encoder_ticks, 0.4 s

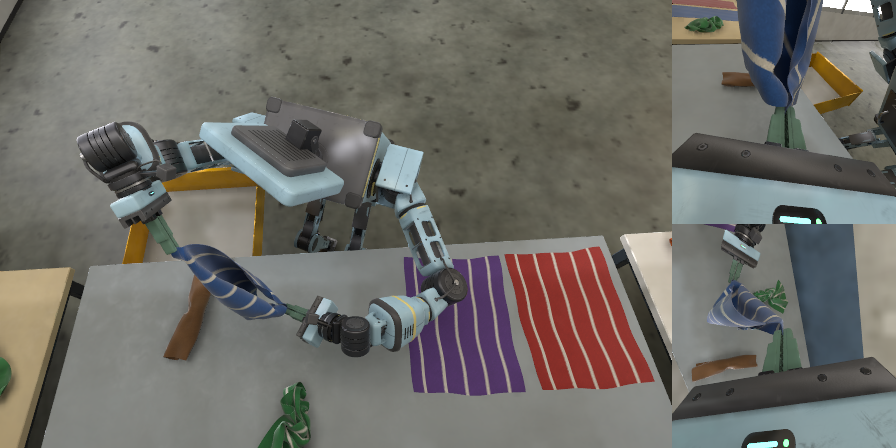R joints 160 17 -53 52 95 -102 -70, 560 -107 1348, 46 53 -71, 69 29 67, 2. L joints 113 42 -59 92 132 -67 -53, 545 85 1032, -9 -92 -39, -99 12 -5, 2. Torso joints 297. Base. Camera 707 327 2000, -41 -20 -89, -34 94 -5
3870,2240,1440,2635,3129,888,1246,2,3331,2529,1377,3091,3550,1284,1440,2,297,0,0,2048

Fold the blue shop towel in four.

3881,2251,1410,2629,3109,840,1298,0,3440,2559,1354,3082,3486,1201,1513,2,298,0,0,2048
